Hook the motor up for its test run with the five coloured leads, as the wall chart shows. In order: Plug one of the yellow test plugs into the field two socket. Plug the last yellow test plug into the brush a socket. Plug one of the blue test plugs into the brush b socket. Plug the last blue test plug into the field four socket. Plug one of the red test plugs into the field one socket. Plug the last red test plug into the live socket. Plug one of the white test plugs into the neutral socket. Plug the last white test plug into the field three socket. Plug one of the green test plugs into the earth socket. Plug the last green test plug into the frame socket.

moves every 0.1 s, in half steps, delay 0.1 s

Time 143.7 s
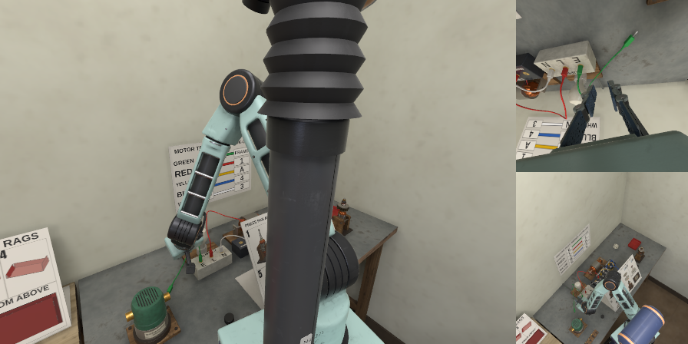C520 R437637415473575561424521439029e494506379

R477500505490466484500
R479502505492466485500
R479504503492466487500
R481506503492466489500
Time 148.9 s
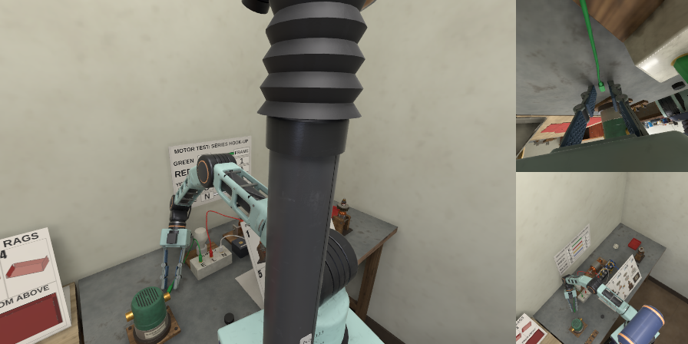C520 R425664408500578437600500500027e472556400

hold
hold
hold
hold
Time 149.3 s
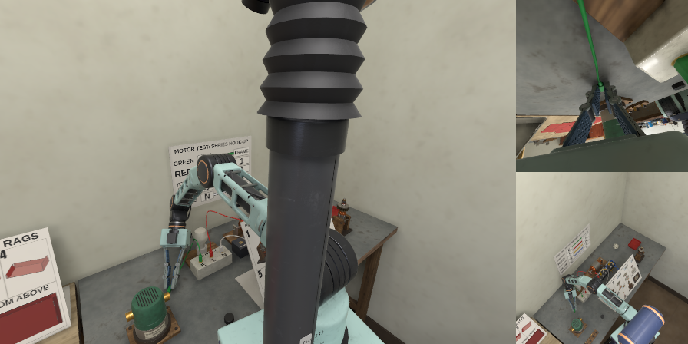C520 R425664408500578437600500500011e472556400

hold
hold
R500472502
R500442502502500498500
R505418497511502496500
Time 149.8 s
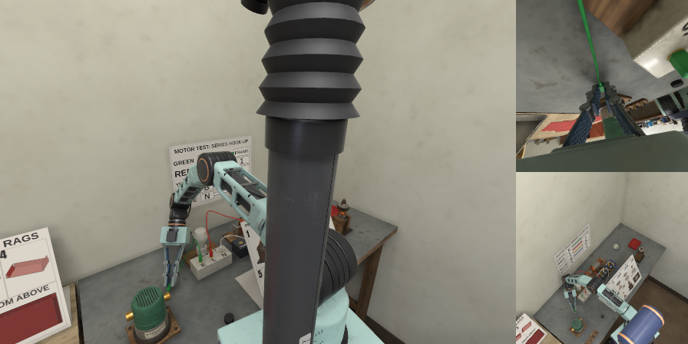C520 R425658408500578438600500500011e473550399

R508408489519504493500
R514410488527506492500
R520420491532508490500
R529430496532508488500
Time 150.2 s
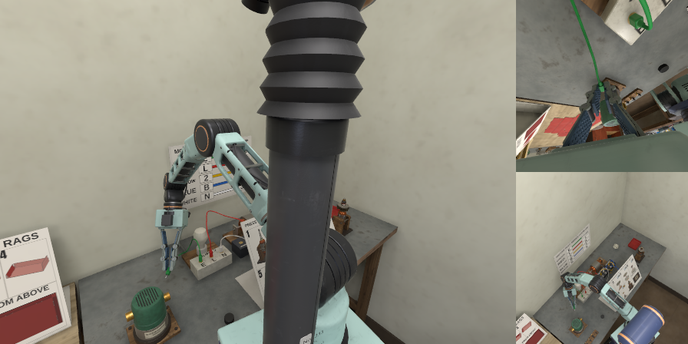C520 R428640406502588452600496495011e475531390

R534436503532508487500
R542436516534508487500
R553438528534508487500
R558442535534508487500
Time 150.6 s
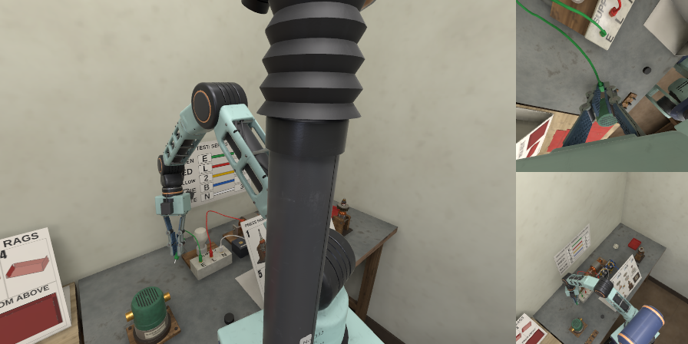C520 R438624409508597479598489485011e482507370

R557448539534508487500
R556460547534506487500
R557472553534506487500
R558484557534508487500
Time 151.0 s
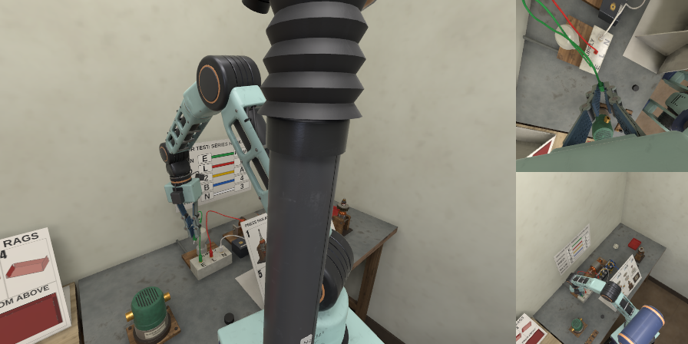C520 R451615419516599504596485477011e487498359

R558492557534508487500
R558498559534508487500
R558504559536508487500
R558510561536508487500
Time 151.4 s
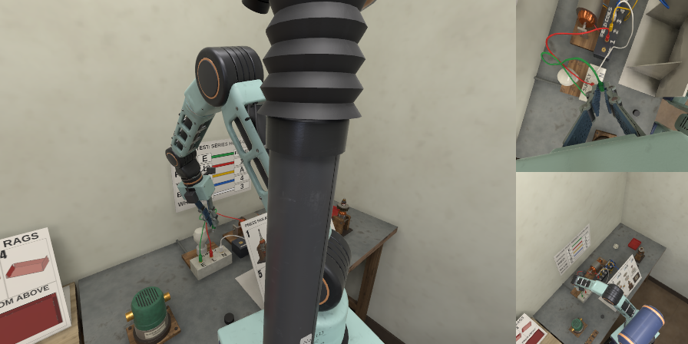C520 R464614432526593528593484466011e487497355

R558516563536508487500
R556522563536508489500
R548524558536508491500
R542528546537508493500
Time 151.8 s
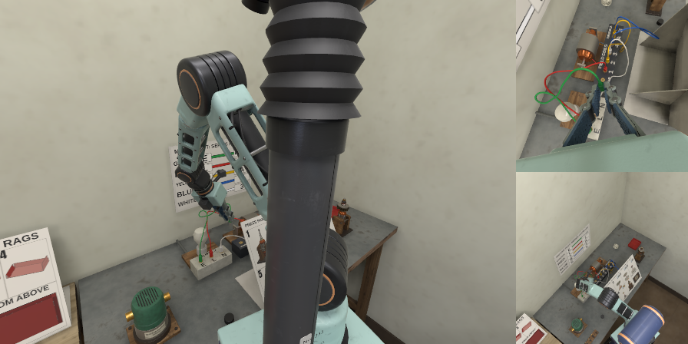C520 R474618444534582547590487458011e480500353

R533536537537508493500
R525552526537508495500
R516566516533508499500
R507574509520504499500
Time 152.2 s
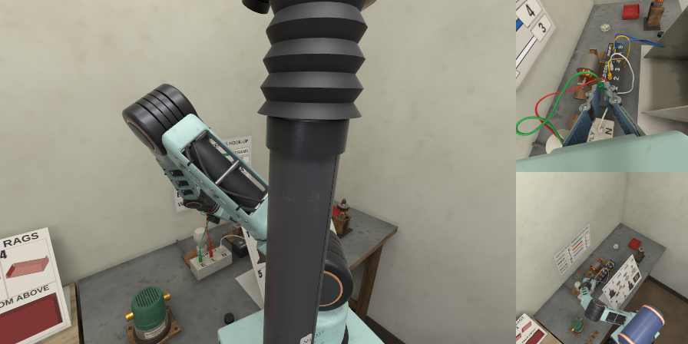C520 R481629451540564565586498449011e454522344

R501578504
R500564502502500500500
R500546502
R500524500
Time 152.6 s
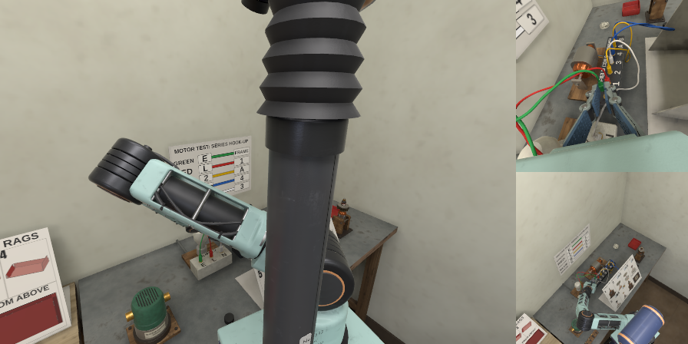C520 R482643452541561567585500448011e444539342

hold
hold
R500502500
hold
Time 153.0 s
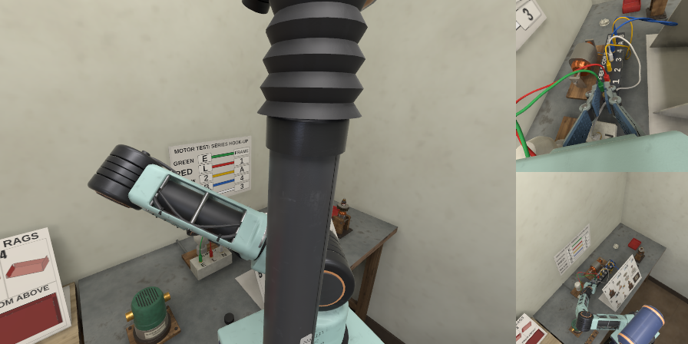C520 R482644452541562567586500448011e444540343

R500504500
R500508502
R500510502
R498510500
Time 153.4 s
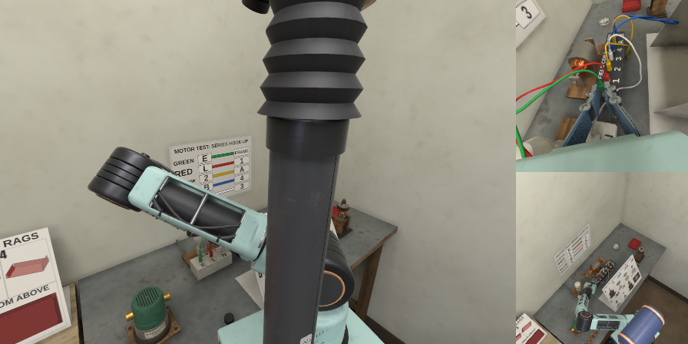C520 R482646452541562567586500448011e443541343

R498508498
R500508498
R502508500
R500508500
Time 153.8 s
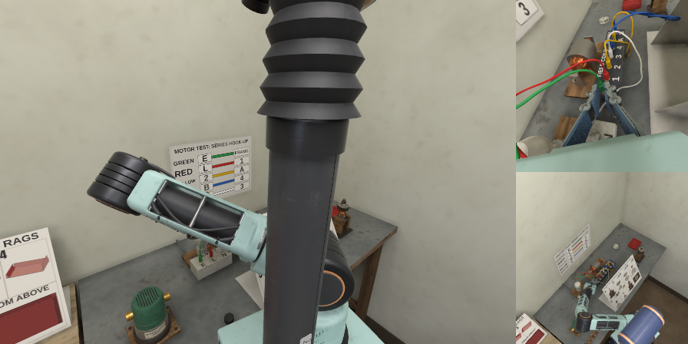C520 R482647452541562567586500448011e443543343

R500508500
R498510498
R500512502
R500512502
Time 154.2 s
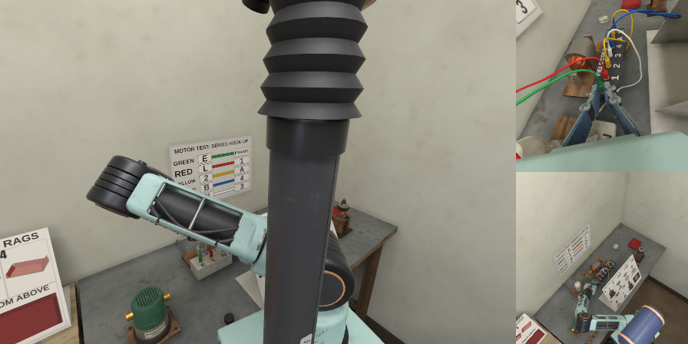C520 R482649452541561567585500448011e442544343

R500512502
R500514502
R500516502
R500518502
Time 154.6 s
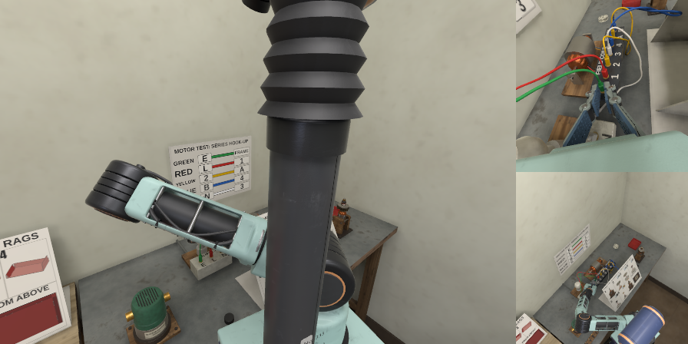C520 R482650452541561568585500448011e441547342

R500516502
R500502502500500500500
hold
hold
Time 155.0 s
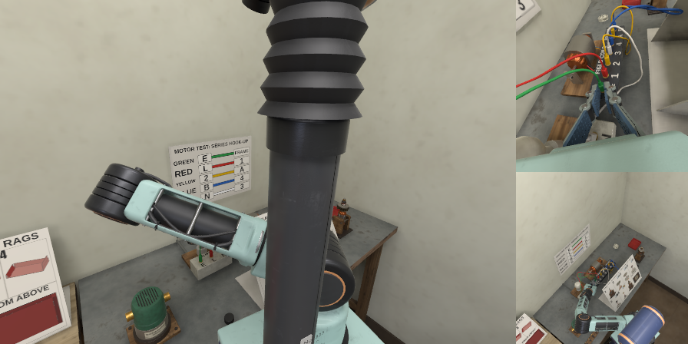C520 R482651452541561568585500448011e441548342

hold
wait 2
R500502502498500500518
hold
hold
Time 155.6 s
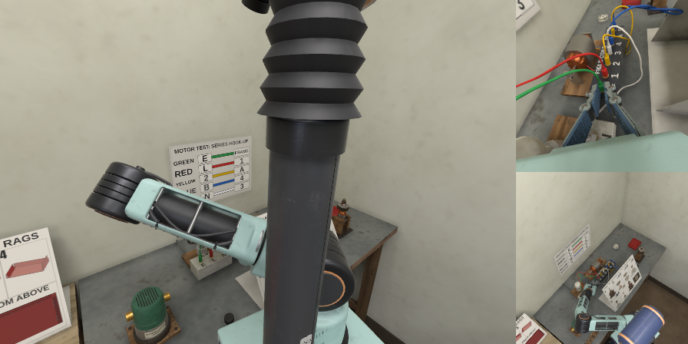C520 R482651452541562567585499448017e442547343

hold
R500498498
R494486487
R484468473
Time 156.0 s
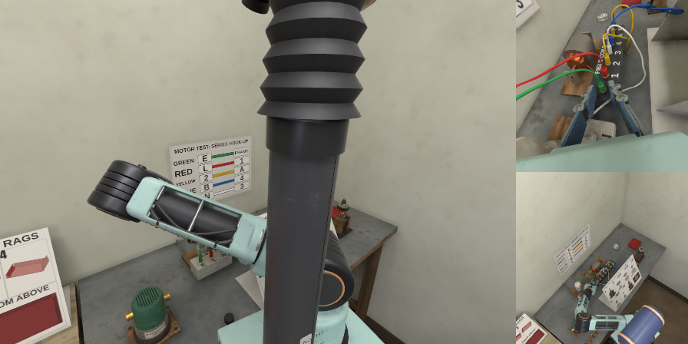C520 R482651452541562567585499448029e442545342

R479446463503500496500
R477428460507504491500
R481426467513508482500
R485434480516510474500
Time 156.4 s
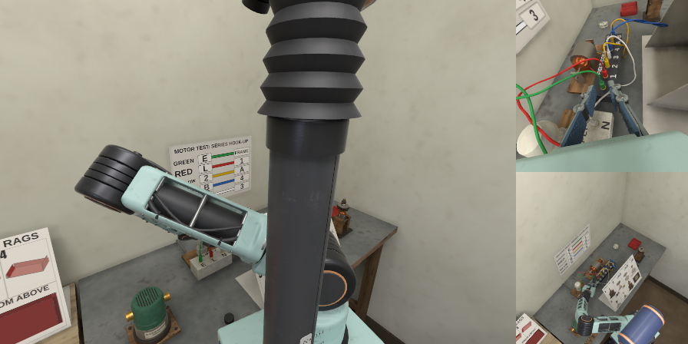C520 R477637444545557569585498447029e445536332

R489438490516510470500
R491434493516512470500e494512487
R489428490506508485500
R488424488494504501500
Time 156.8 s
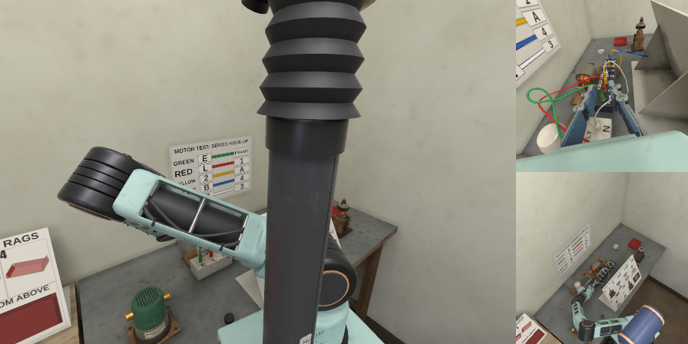C520 R475625441559540570580488441029e444537328

R490430486486500514500
R488444488483496522540
R487448490482492524500
R488448488486490524500
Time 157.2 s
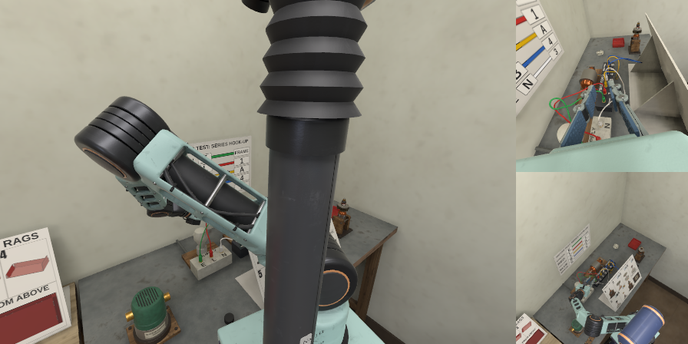C520 R472608438552554566582491443033e462511329

R489448490495492520500
R493450495502494512500
R496468497
R500488500
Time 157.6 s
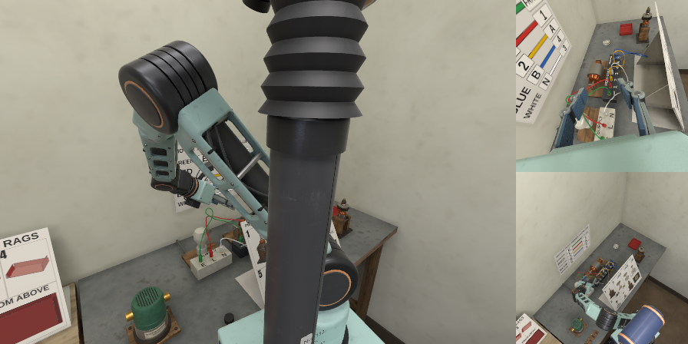C520 R470598436541562567585499448069e473502327

hold
hold
hold
hold
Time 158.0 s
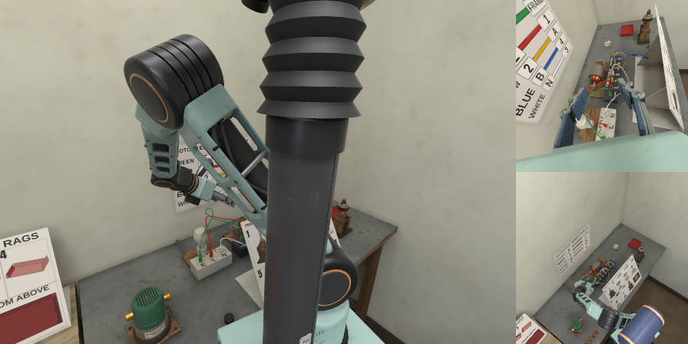C520 R470597436541562567585500448069e474501327

hold
hold
hold
hold
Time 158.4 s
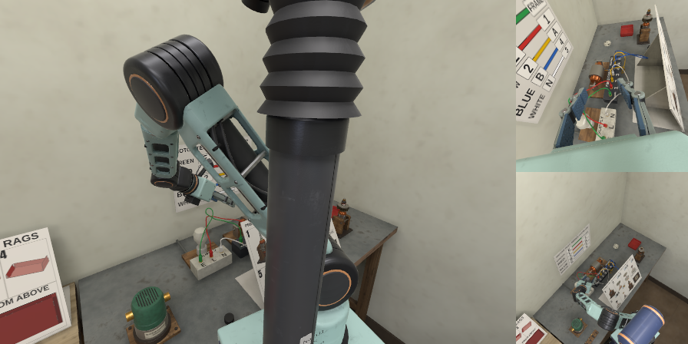C520 R470597436541562567585500448069e474501327

hold
hold
hold
hold
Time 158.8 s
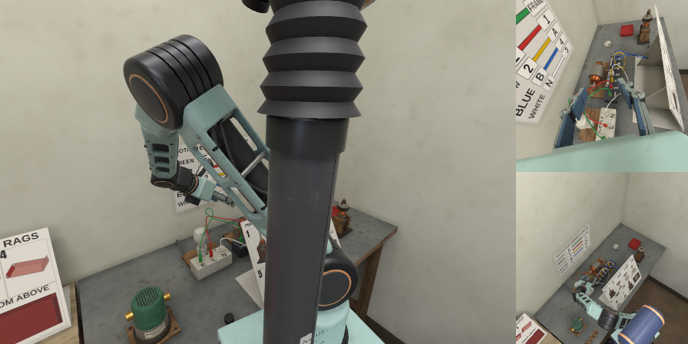C520 R470597436541562567585500448069e474501327

done
